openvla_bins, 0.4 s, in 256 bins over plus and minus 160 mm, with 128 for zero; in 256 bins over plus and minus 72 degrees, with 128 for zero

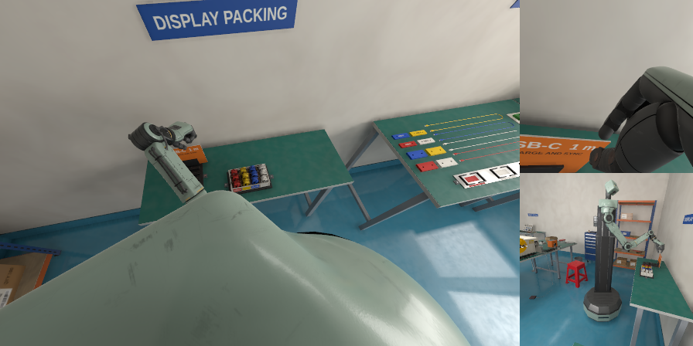R -340 -135 796, -3 39 92, 28 -88 38, 5, tips 20 39 149, 21 73 150, 8 53 89, -13 48 80. Base. Head 56 59. Camera 1597, 0 -52 -85

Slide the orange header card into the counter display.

97 123 145 126 120 102 9 128 129 128 128 128 128 128 128 128 128 128 128 128 128 128 128 128
